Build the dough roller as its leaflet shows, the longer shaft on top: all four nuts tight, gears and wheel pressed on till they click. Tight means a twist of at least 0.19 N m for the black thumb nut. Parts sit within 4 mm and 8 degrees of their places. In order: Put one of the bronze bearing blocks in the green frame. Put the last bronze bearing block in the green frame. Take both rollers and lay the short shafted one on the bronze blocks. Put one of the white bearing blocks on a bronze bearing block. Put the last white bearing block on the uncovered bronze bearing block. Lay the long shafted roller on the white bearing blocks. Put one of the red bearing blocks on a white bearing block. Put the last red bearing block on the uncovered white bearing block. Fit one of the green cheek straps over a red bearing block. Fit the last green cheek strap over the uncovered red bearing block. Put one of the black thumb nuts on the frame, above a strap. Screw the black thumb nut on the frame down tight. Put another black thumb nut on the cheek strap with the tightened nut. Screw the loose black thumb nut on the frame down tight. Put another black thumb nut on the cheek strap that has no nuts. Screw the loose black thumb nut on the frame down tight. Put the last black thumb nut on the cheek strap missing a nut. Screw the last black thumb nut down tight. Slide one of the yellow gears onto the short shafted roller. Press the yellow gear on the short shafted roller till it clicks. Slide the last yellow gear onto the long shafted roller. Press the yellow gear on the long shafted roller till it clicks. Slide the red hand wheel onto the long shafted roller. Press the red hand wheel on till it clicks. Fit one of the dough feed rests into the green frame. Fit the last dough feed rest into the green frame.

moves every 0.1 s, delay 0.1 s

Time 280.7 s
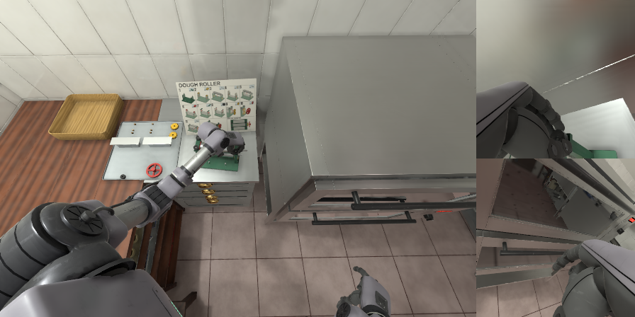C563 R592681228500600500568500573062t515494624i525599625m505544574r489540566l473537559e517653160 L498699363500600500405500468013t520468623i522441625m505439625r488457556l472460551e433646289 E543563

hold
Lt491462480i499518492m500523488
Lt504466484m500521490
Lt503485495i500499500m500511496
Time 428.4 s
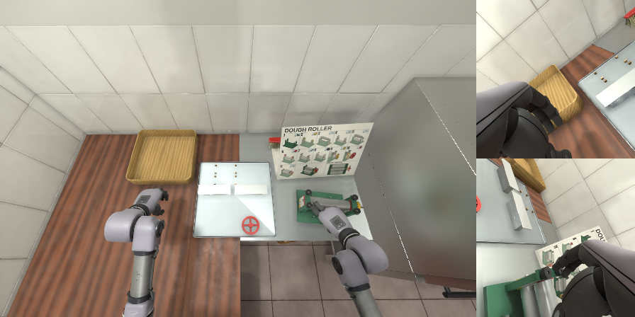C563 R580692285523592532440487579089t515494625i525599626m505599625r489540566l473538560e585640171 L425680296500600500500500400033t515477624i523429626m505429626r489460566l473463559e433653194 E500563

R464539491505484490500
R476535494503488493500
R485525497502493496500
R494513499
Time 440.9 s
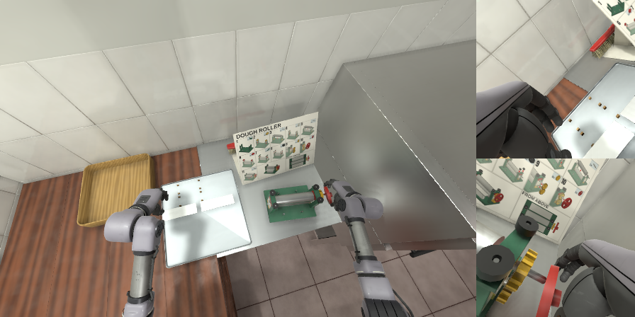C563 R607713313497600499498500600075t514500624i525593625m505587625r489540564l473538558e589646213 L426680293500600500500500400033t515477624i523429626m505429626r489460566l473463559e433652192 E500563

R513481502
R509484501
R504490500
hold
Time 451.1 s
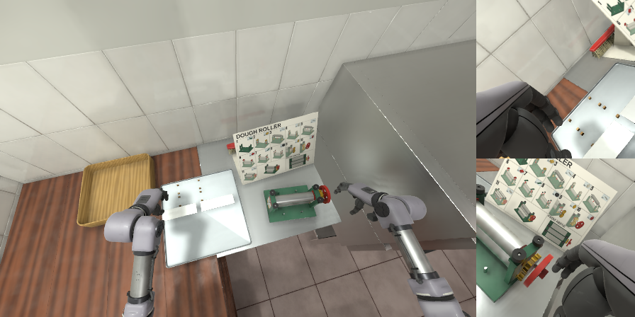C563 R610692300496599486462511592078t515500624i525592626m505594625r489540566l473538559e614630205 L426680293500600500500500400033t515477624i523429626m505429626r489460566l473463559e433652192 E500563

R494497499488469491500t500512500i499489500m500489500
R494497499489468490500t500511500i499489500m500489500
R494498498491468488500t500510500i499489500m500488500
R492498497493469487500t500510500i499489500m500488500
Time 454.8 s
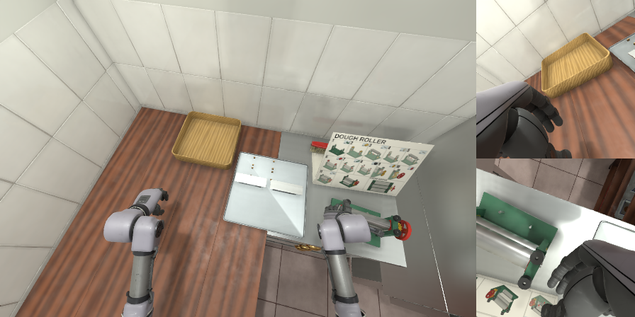C563 R597684297545541579480591464022t515528624i522565626m505565625r489540566l473538559e570649191 L420678291500600500503500400033t515477624i523429626m505429626r489460566l473463559e430651190 E500563

B473523564
B477520557
B480518548
B484515539
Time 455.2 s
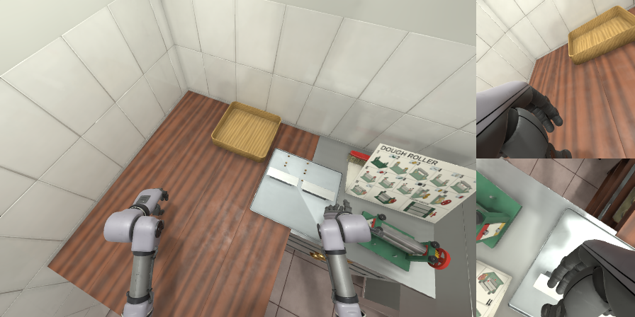C563 R600689291545541579480591464022t515528624i522565626m505565625r489540566l473538559e572653186 L423683286500600500502500400033t515477624i523429626m505429626r489460566l473463559e433655185 E500563

B488511528
B493506517
hold
hold
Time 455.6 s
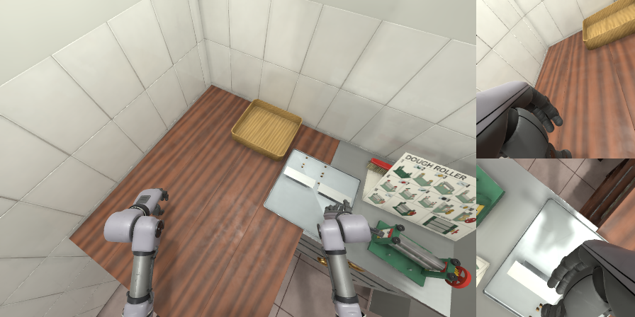C563 R606685295547541578479591465022t515528624i522565626m505565625r489540566l473538559e577649190 L429679293500600500500500400033t515477624i523429626m505429626r489460566l473463559e437651192 E500563

hold
hold
hold
hold
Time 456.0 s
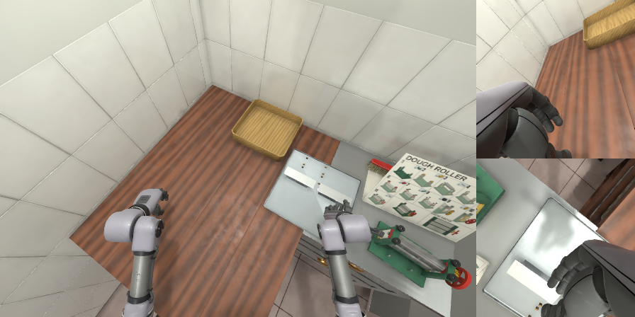C563 R607685294547541578479591465022t515528624i522565626m505565625r489540566l473538559e577649190 L430679294500600500500500400033t515477624i523429626m505429626r489460566l473463559e437651192 E500563

R500507500
R501516500
R501528500
R501537499
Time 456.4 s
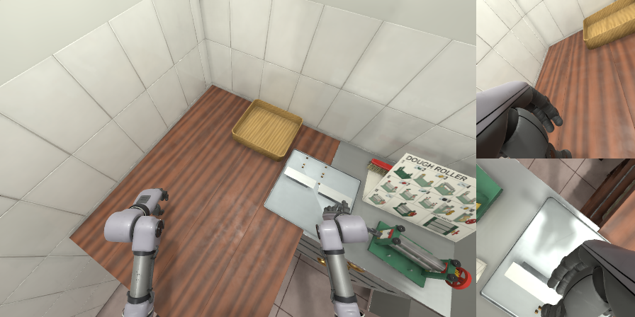C563 R607690295547541578479591465022t515528624i522565626m505565625r489540566l473538559e576649189 L430679294500600500500500400033t515477624i523429626m505429626r489460566l473463559e437651192 E500563

R501541499
R502539499
R501531500
R501521499500500500500
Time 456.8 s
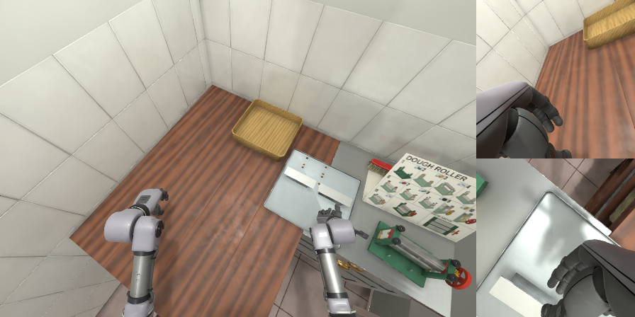C563 R608707294547541578479591465022t515528624i522565626m505565625r489540566l473538559e573650191 L430679294500600500500500400033t515477624i523429626m505429626r489460566l473463559e437651192 E500563

R501510500
R500502500
hold
hold
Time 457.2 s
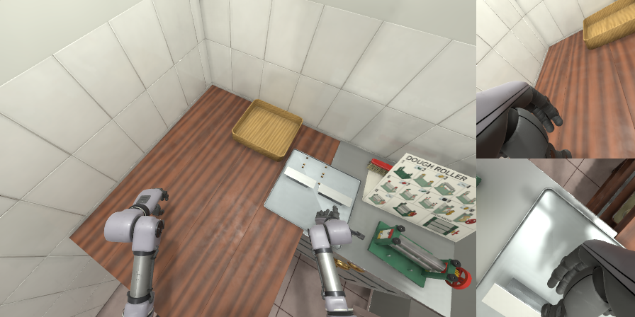C563 R608711294547541578479591465022t515528624i522565626m505565625r489540566l473538559e572651192 L430679294500600500500500400033t515477624i523429626m505429626r489460566l473463559e437651192 E500563

R504504507
R509508515
R515511524
R518514528500501499500
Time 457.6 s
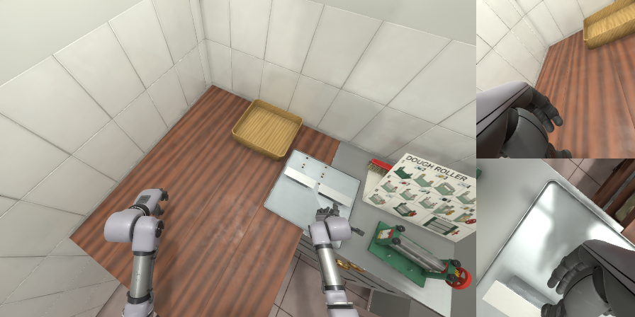C563 R610713299547541578479591465022t515528624i522565626m505565625r489540566l473538559e573651195 L430679294500600500500500400033t515477624i523429626m505429626r489460566l473463559e437651192 E500563

R516513526
R512510521
R508506512
R504503506
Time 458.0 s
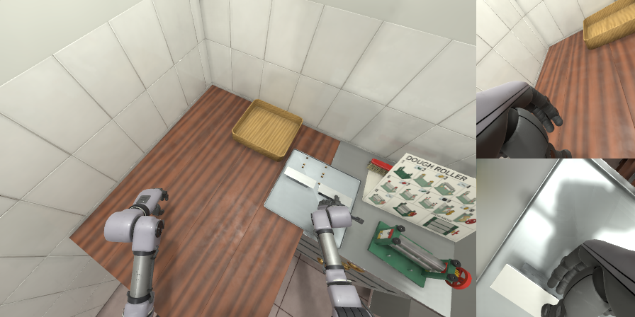C563 R617718309548540578479592465022t515528624i522565626m505565625r489540566l473538559e576651208 L430679294500600500500500400033t515477624i523429626m505429626r489460566l473463559e437651192 E500563

R501502502
hold
hold
hold
Rt500501500i500497500m500498500
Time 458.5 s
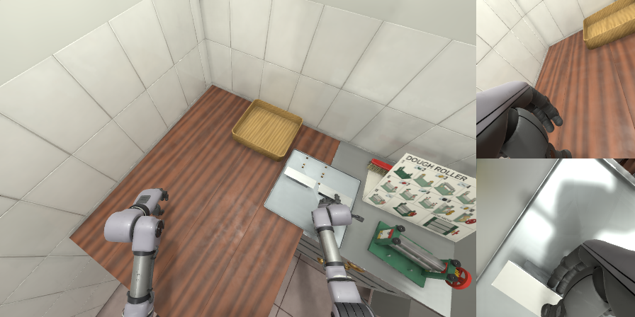C563 R617719310548540578479591465022t515528624i522565626m505565625r489540566l473538559e576651211 L430679294500600500500500400033t515477624i523429626m505429626r489460566l473463559e437651192 E500563

Rt500505500i499494500m500495500
Ri499494500m500495500
Rt500504500i499493499m500495500
Rt500504500i499493499m500495500
Rt500504500i499494500m500495500
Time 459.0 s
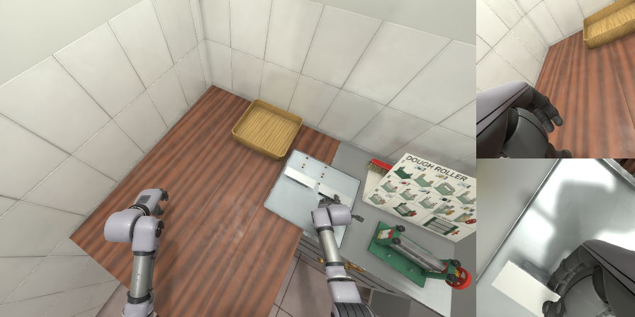C563 R617719310548540578479591465012t515533624i521559626m505560625r489540566l473538559e576651211 L430679294500600500500500400033t515477624i523429626m505429626r489460566l473463559e437651192 E500563

Rt500504500i500500499m500494500
Rt500504500i500501499m500494499
Rt500504500m500499499
Rt500502500m500500499
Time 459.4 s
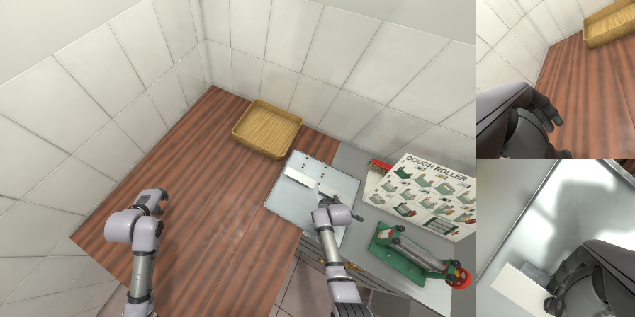C563 R617719310548541578479591465003t515537624i521556625m505554626r489540566l473538559e576651211 L430679294500600500500500400033t515477624i523429626m505429626r489460566l473463559e437651192 E500563

Rt502518493i499492497m500490495r500500499l500500499
Rt505534481i499482492m500479488r500500497l500500498
Rt508545468i498475487m500473482
Rt508543470r500500497l500500498
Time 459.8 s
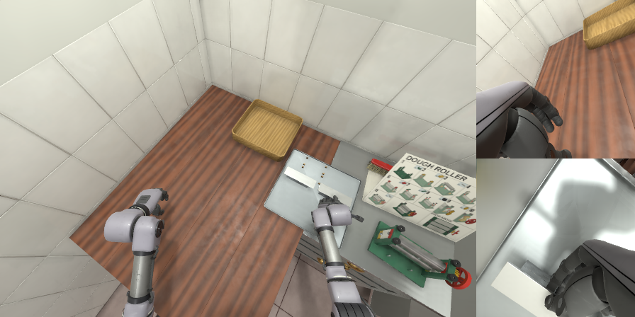C563 R617719310548540578479591465000t515541623i521555624m505554626r489540565l473538558e576651211 L430679294500600500500500400033t515477624i523429626m505429626r489460566l473463559e437651192 E500563

Rt508542471m500473482r500500497l500500498
Rl500500498
R500499500r500500497l500500498
R500495499
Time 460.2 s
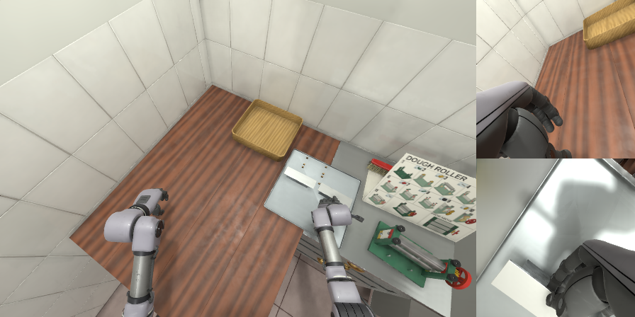C563 R617719310548540578479591465000t515542623i521555624m505554625r489540561l473538556e576651211 L430679294500600500500500400033t515477624i523429626m505429626r489460566l473463559e437651192 E500563

R500488496500499501500i498475487r500501497l500501498
R500475488501498500500
R500463480501496499500
R500454471501494499500r500501498l500501498
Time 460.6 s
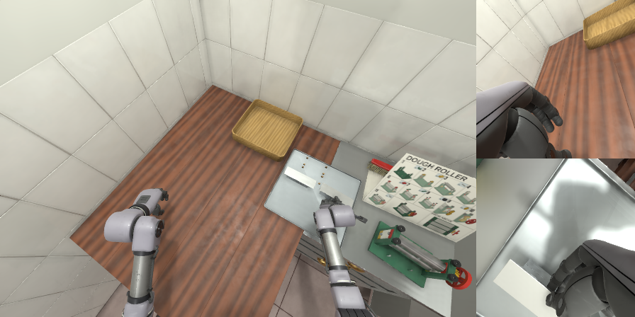C563 R617713308547540579479591465000t515542623i521555625m505554625r488541558l473539553e578651206 L430679294500600500500500400033t515477624i523429626m505429626r489460566l473463559e437651192 E500563

R501449465502493500500
R500449463502493500500
R500453466501493499500
R500462475501495499500
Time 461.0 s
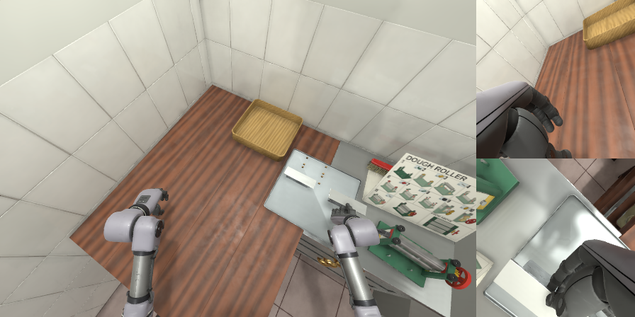C563 R617692293539539583483592465000t515542623i521555625m505554625r488542556l472540552e591644185 L430679294500600500500500400033t515477624i523429626m505429626r489460566l473463559e437651192 E500563

R500474484501496499500
R499488493501498500500
hold
hold
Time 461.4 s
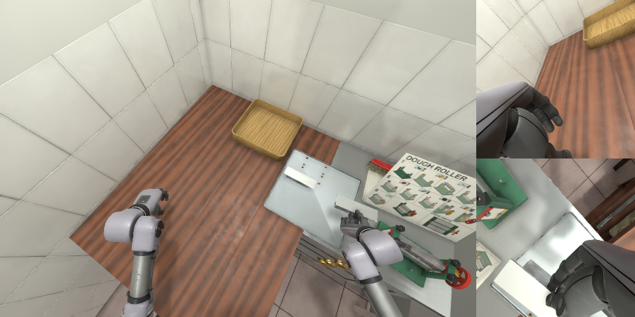C563 R616681286535538586486592465000t515542623i521555625m505554625r488542556l472540551e604633175 L430679294500600500500500400033t515477624i523429626m505429626r489460566l473463559e437651192 E500563

hold
hold
B500499499
B496492490
B490479474
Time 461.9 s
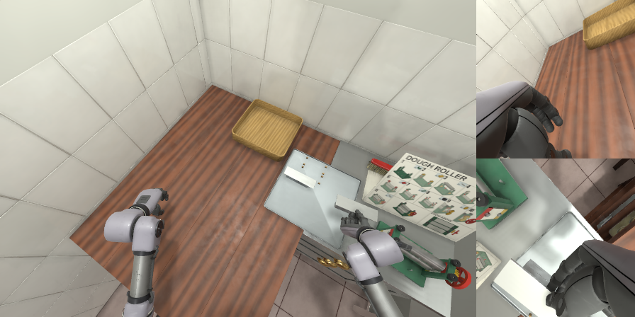C563 R616681285535538586486593465000t515542623i521555625m505554625r488542556l472540551e604633175 L430679294500600500500500400033t515477624i523429626m505429626r489460566l473463559e437651192 E500563

B483465457
R504499498 B478456446
B475452441
B475453441
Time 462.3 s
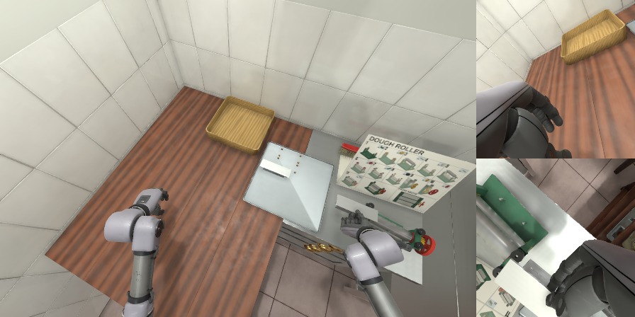C564 R619683278536538585485593465000t515542623i521555625m505554625r488542556l472540551e603635172 L433681290500600500498500400033t515477624i523429626m505429626r489460566l473463559e436653188 E500563

B479459449
B486471463
Rt508541472i498475486r500501500l500501499 B493486482
hold
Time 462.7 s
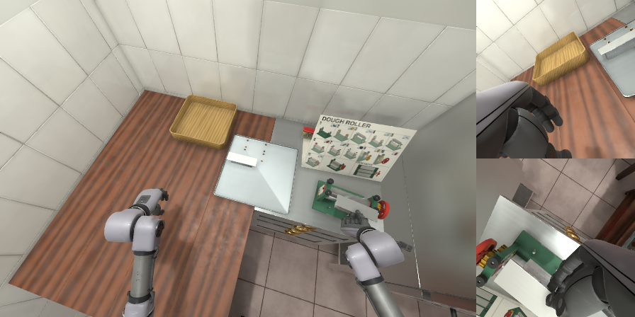C563 R614683281535538585486593465000t515542623i521555625m505554625r488542556l472540551e599634172 L427681291500600499499499400033t515477624i523429626m505429626r489460566l473463559e433653190 E500563

hold
hold
hold
hold
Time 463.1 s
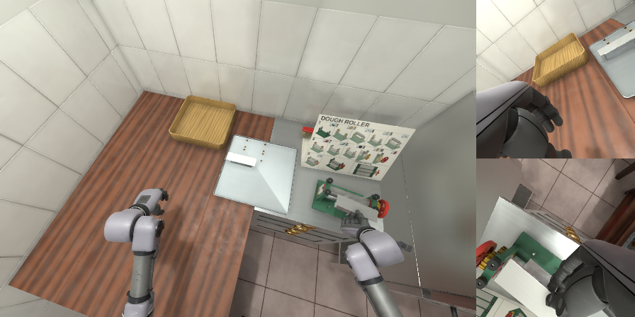C563 R615686279535538586486593465000t515542623i521555625m505554625r488543556l472541551e602638169 L428684289500600500500500400033t515477624i523429626m505429626r489460566l473463559e435656187 E500563

hold
R501506502
R503515504501500499500
R505527506502499497500
R507537507502499496500
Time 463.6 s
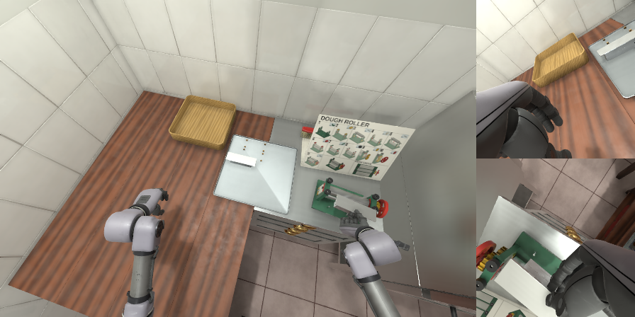C563 R615689280535537586486593466000t515542623i521555625m505553625r488543556l472541551e599640170 L428684289500600500500500400033t515477624i523429626m505429626r489460566l473463559e435656187 E500563

R508540509502499496500
R508539509501499497500
R506531506501499497500
R503520504
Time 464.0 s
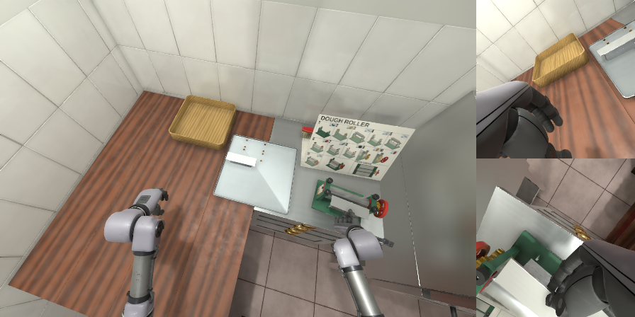C563 R619705284536533587492594468000t515542623i521555625m505553625r488543556l472541551e589647175 L428684289500600500500500400033t515477624i523429626m505429626r489460566l473463559e435656187 E500563

R501510502
R501502501t508540472i498474485
hold
hold
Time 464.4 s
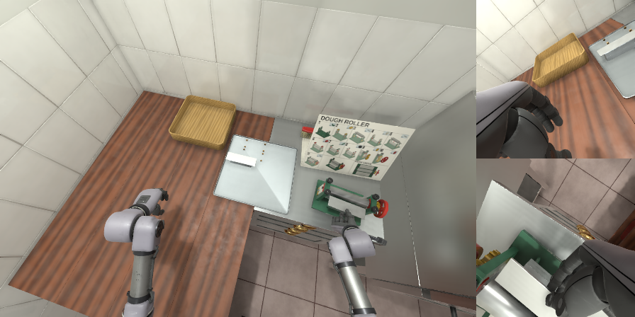C563 R619711285536532588493595468000t515542623i521555625m505553625r488543556l472541551e586649178 L428684289500600500500500400033t515477624i523429626m505429626r489460566l473463559e435656187 E500563

hold
R500500500
R500502500500500499500
R500505501500500498500
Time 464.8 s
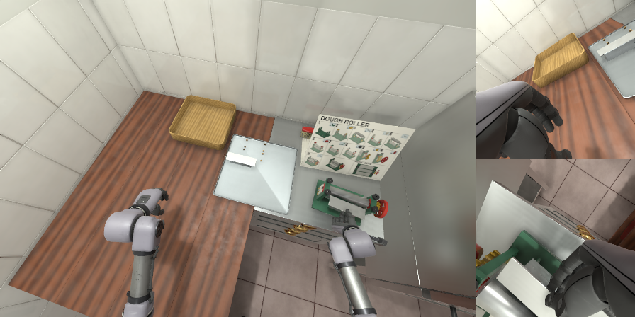C563 R619711285536532588493595468000t516541623i521555624m505552625r488543556l472541551e586649178 L428684289500600500500500400033t515477624i523429626m505429626r489460566l473463559e435656187 E500563

R500509502499500497500
R500512502499499497500
R499511502499499498500
R500509501
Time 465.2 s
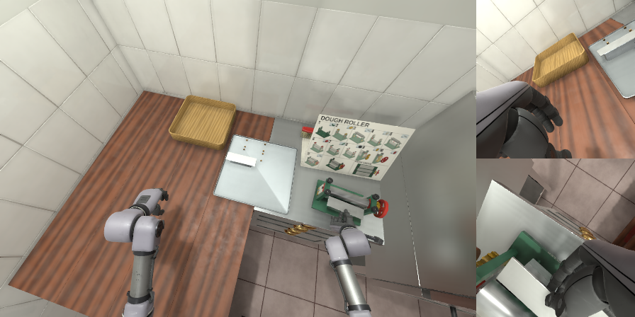C563 R619715286536532587497594467000t516541623i521555624m505552625r488543556l472541551e583651180 L428684289500600500500500400033t515477624i523429626m505429626r489460566l473463559e435656187 E500563

R500506500
R500504500
R500502500
hold
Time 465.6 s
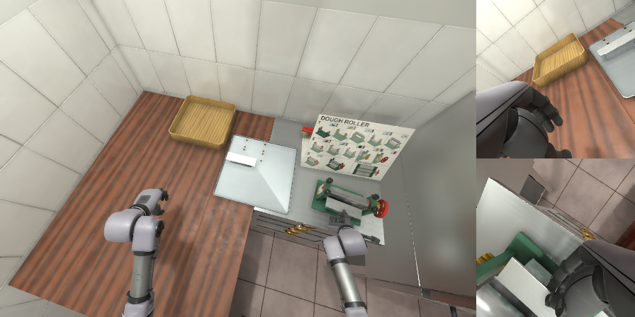C563 R619718286536532587498594466000t516541623i521554624m505552625r488543556l472541551e582652181 L428684289500600500500500400033t515477624i523429626m505429626r489460566l473463559e435656187 E500563

R500500500t506541473m500476484
hold
hold
hold
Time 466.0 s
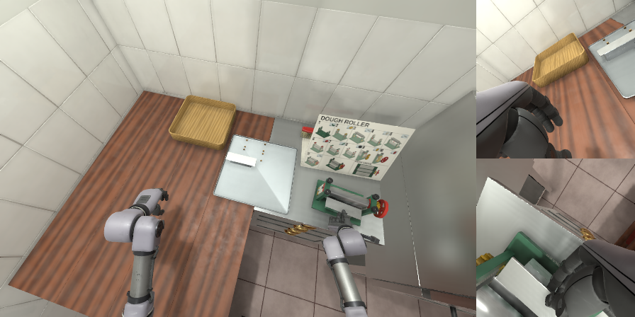C563 R619718286536532587498594466000t515541623i521554624m505552625r488543556l472541551e582652181 L428684289500600500500500400033t515477624i523429626m505429626r489460566l473463559e435656187 E500563

hold
R500499501
hold
hold
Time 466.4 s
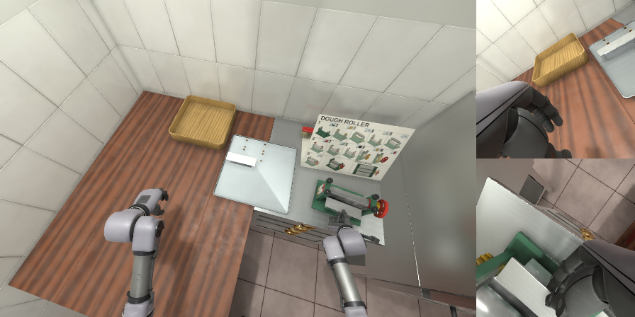C563 R619718286536532587498594466000t515541623i521554624m505552625r488543556l472541551e582652181 L428684289500600500500500400033t515477624i523429626m505429626r489460566l473463559e435656187 E500563

hold
R499501500
R499503500
R500506500
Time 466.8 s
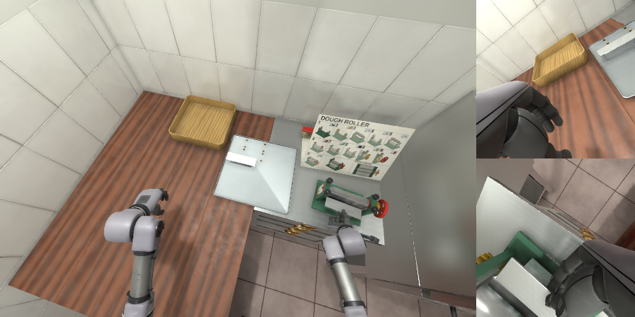C563 R619719286536532587498594466000t515541623i521554624m505553625r488543556l472541551e581652182 L428684289500600500500500400033t515477624i523429626m505429626r489460566l473463559e435656187 E500563

R500506500
R500505500
R500503500
hold
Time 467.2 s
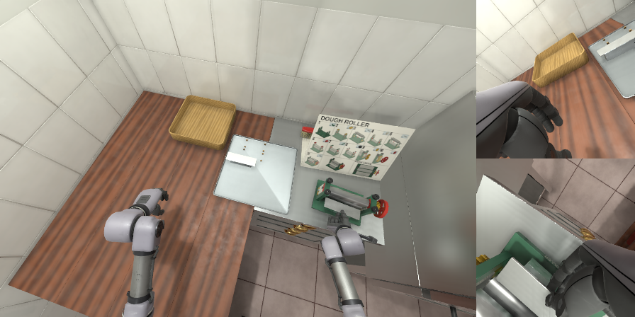C563 R619721286536532587498594466000t515541623i521554624m505552625r488543556l472541551e581652182 L428684289500600500500500400033t515477624i523429626m505429626r489460566l473463559e435656187 E500563

hold
R500501500t503523490i499486494m500487493
Rt500501500i500499500m500499500
Rt500499500i500501500m500501500
hold
R500500501t500501499i500501499m500501499
Rt500500499i500501500m500501500
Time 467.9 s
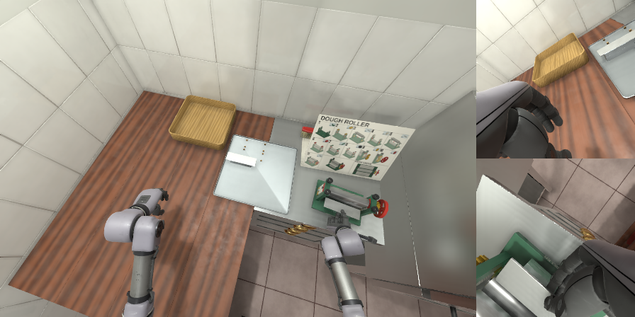C563 R619721286536532587498594466002t515538624i521556625m505554625r488543556l472541551e580653182 L428684289500600500500500400033t515477624i523429626m505429626r489460566l473463559e435656187 E500563

Rt500496499i500505500m500505500
Rt500491500i501511501m500512500r500498505l500499504
Rt499489501m500512500r500497506l501497505
Rt500493501i501506500m500507500r500498507l500499505
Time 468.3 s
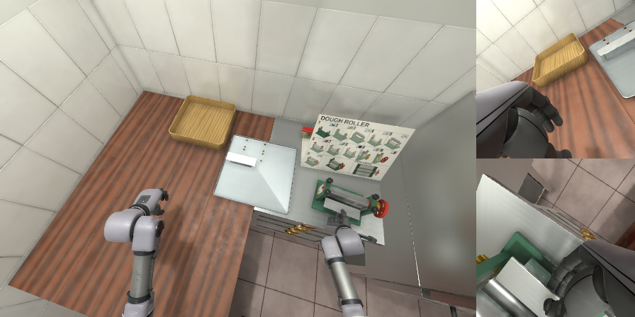C563 R619721286536532587498594466015t515533623i522563625m505562625r488542558l472540552e580653183 L428684289500600500500500400033t515477624i523429626m505429626r489460566l473463559e435656187 E500563

Ri500500501m500501500r500499505l500499504
Ri500498500r500500504l500499504
hold
Rt500501501
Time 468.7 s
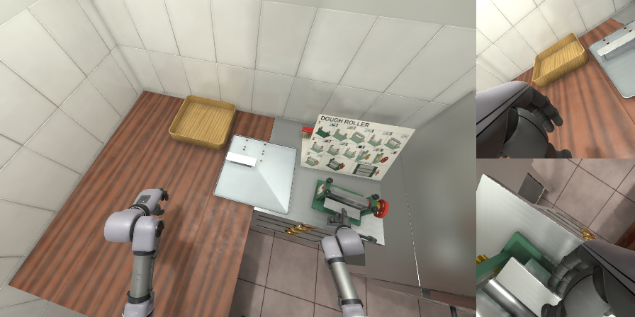C563 R619721286536532587498594466022t515528624i522565625m505565625r489540565l473538559e580653183 L428684289500600500500500400033t515477624i523429626m505429626r489460566l473463559e435656187 E500563

Rr500500501l500500501
hold
R499499498498500500500
R498498496496501501500
R498495494494501502500
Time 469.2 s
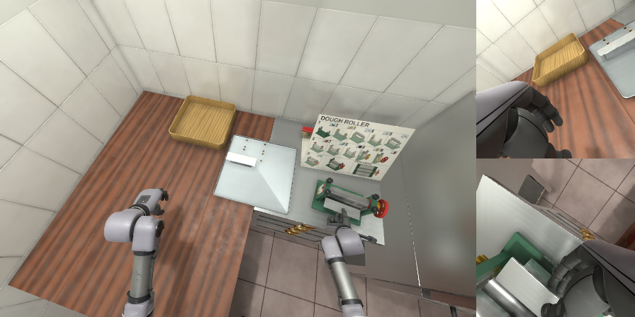C563 R619721286536533587498594465021t515529625i522565625m505565625r489540566l473538560e580653183 L428684289500600500500500400033t515477624i523429626m505429626r489460566l473463559e435656187 E500563

R498490493492501503500
R497481494493501503500
R498470496495500502500
R498462499497501501500
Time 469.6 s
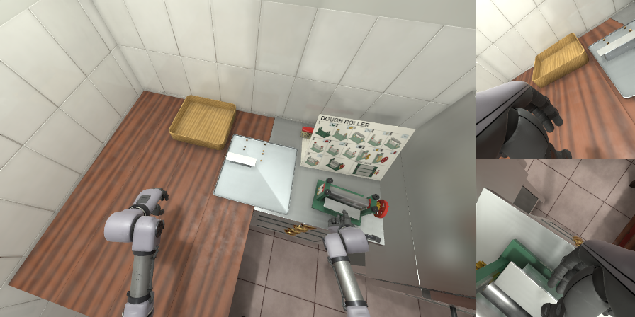C563 R618717283536543583493590457021t515529625i522565625m505565625r489540566l473538560e583651181 L428684289500600500500500400033t515477624i523429626m505429626r489460566l473463559e435656187 E500563

R498456503499503501500
R492456511502507501500
R485464519504513501500
R477474528505519502500
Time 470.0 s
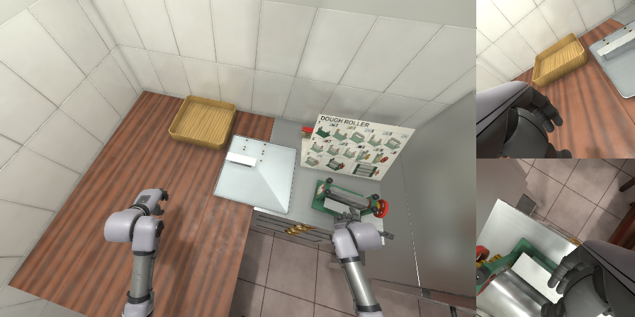C563 R616699284539545580490589455021t515529625i522565625m505565625r489540566l473538560e588649180 L428684289500600500500500400033t515477624i523429626m505429626r489460566l473463559e435656187 E500563

R474484534505523503500
R476490532505522503500
R481493524504516502500
R489496513502510501500
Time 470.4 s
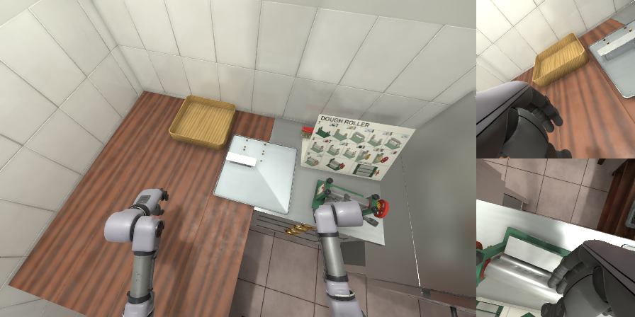C563 R607691297560541568474591467021t515529625i522565625m505565625r489540566l473538560e569657197 L428684289500600500500500400033t515477624i523429626m505429626r489460566l473463559e435656187 E500563

R496499505
hold
hold
hold
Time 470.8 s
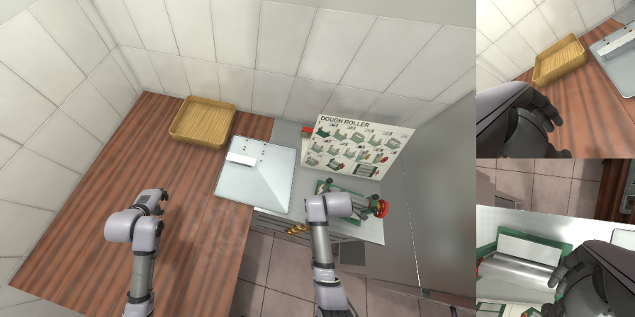C563 R605690300566541563471591471021t515529625i522565625m505565625r489540566l473538560e563658203 L428684289500600500500500400033t515477624i523429626m505429626r489460566l473463559e435656187 E500563

B500501501
B501504508
B502511521
B503518535
B504525548
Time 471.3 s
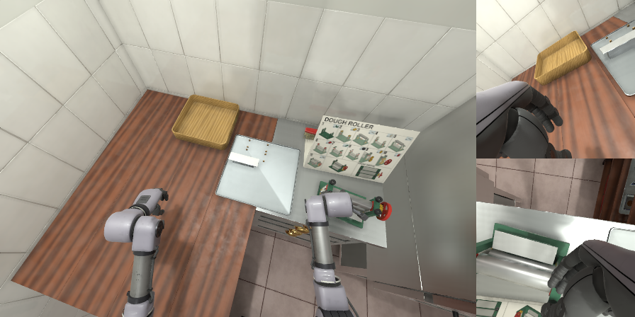C563 R600687304565541564471591471021t515529625i522565625m505565625r489540566l473538560e560655206 L424681291500600500501500400033t515477624i523429626m505429626r489460566l473463559e432653189 E500563

B505531559
B505535568
B505537572
B505537573
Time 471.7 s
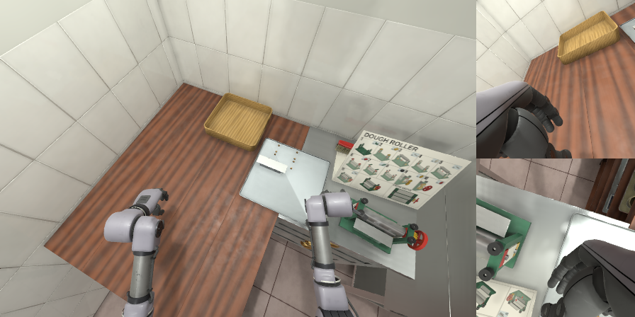C563 R599683307564541565472591471021t515529625i522565625m505565625r489540566l473538560e561651209 L423678292500600500502500400033t515477624i523429626m505429626r489460566l473463559e433650190 E500563

B505537572
B505535567
B504529557
B503523545
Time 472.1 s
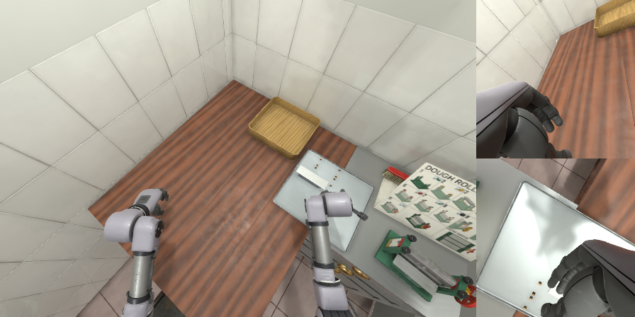C563 R596689304564541566472591470021t515529625i522565625m505565625r489540566l473538560e559657205 L420683286500600500503500400033t515477624i523429626m505429626r489460566l473463559e431655185 E500563

B503516532
B502509518
hold
hold
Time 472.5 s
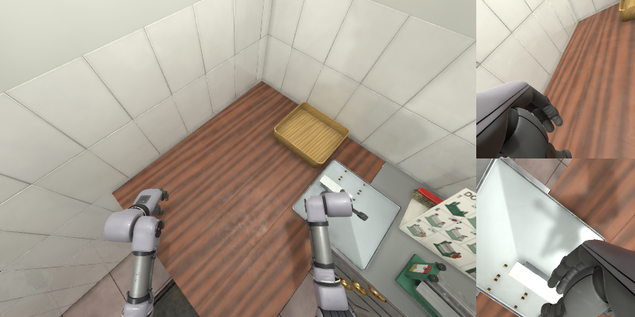C563 R604689307566541564471591471021t515529625i522565625m505565625r489540566l473538560e564656209 L427683295500600500500500400033t515477624i523429626m505429626r489460566l473463559e435655193 E500563

hold
hold
hold
hold
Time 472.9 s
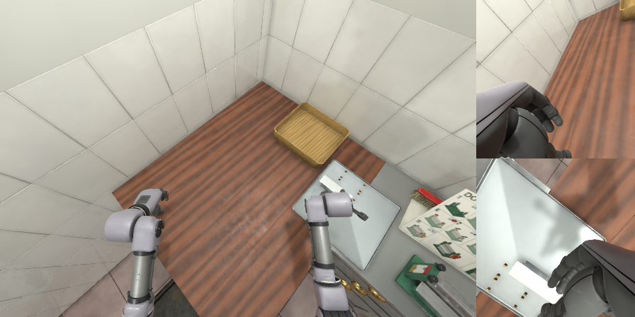C563 R605688306566541564471591471021t515529625i522565625m505565625r489540566l473538560e564656209 L428683295500600500500500400033t515477624i523429626m505429626r489460566l473463559e436655193 E500563

R500507500
R500516500
R500528500
R501537500
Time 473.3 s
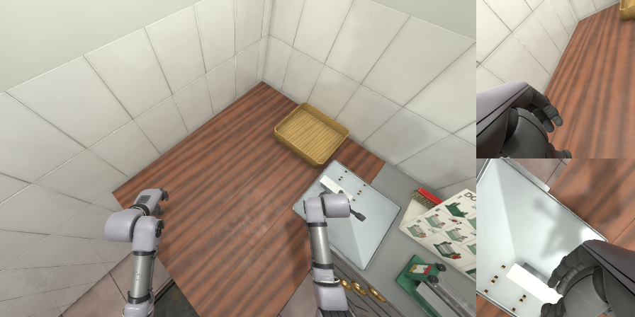C563 R605693306566541563471591471021t515529625i522565625m505565625r489540566l473538560e564656208 L428683295500600500500500400033t515477624i523429626m505429626r489460566l473463559e436655193 E500563

R501541500
R500539500
R500531501
R500521500500499501500
